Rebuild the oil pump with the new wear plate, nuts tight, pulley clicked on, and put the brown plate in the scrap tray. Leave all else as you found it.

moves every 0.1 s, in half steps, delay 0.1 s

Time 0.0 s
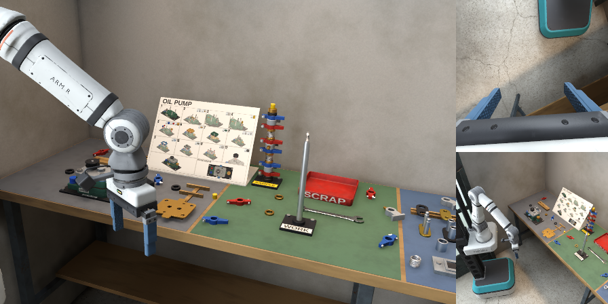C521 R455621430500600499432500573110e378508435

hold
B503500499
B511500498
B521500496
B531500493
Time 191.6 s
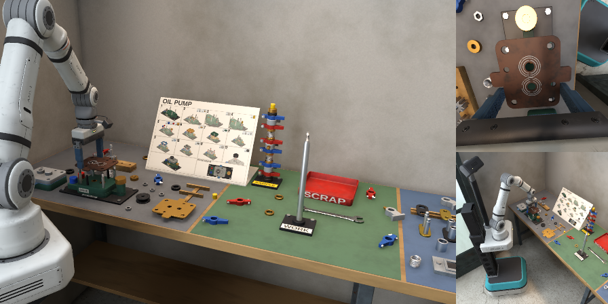C521 R386641582500600500465500406095e379517514

R533462501
R555478502
R580490505
R595496503
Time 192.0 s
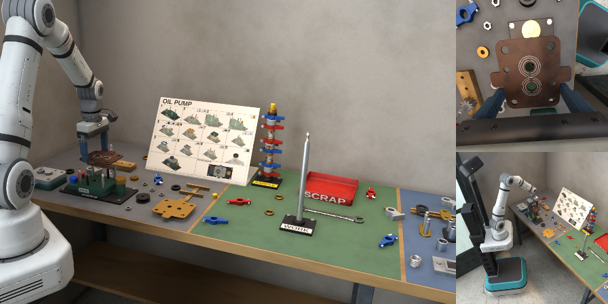C521 R392635582500600500465500406095e382516511

R605498503
R610502504
R611506505500500497500
R609512505
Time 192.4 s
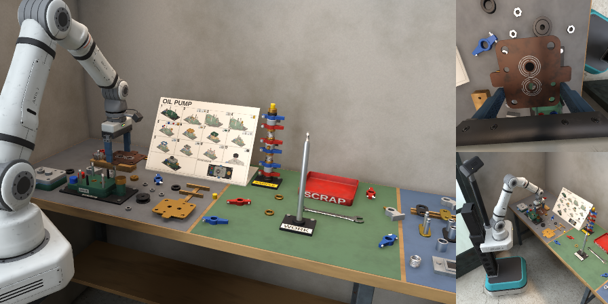C521 R413635583499600500465500406095e391518513

R607520504
R605526503
R604534505
R601538505
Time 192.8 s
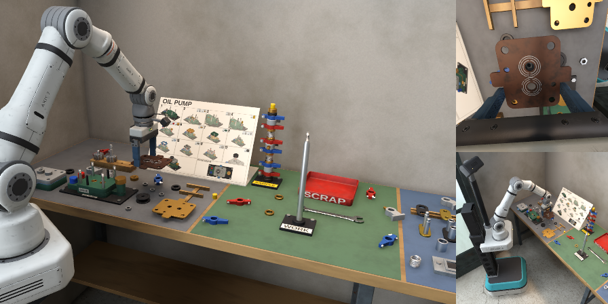C521 R435640583500600500465499406095e402524517

R600544504
R597544504
R591542505
R581538506
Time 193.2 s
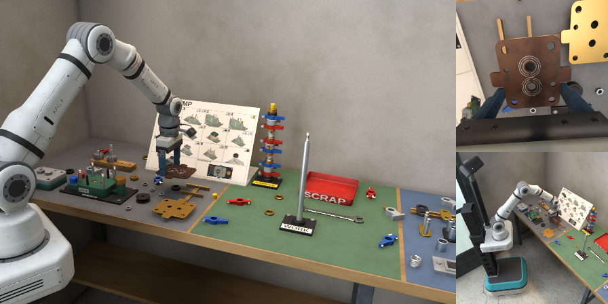C521 R456649584500600499465499406095e415533522

R562534502
R540532501
R519530501
R504532501
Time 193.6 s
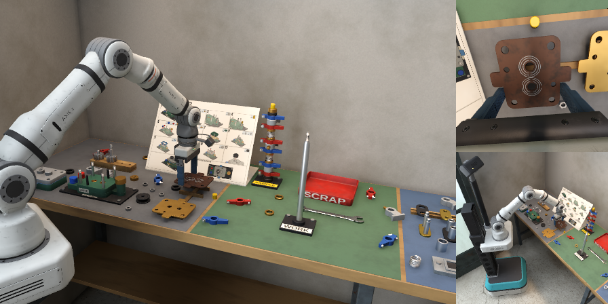C521 R470657585500600500465499406095e423542526

R500530500
R500524500
R498512499
hold
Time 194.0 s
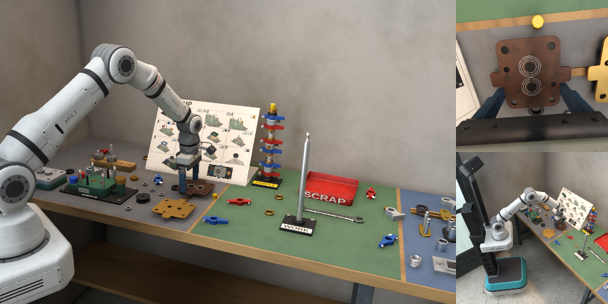C521 R471664585500600500465500406095e425546528

hold
R500498500
R500500500500500500515
hold
R500500500
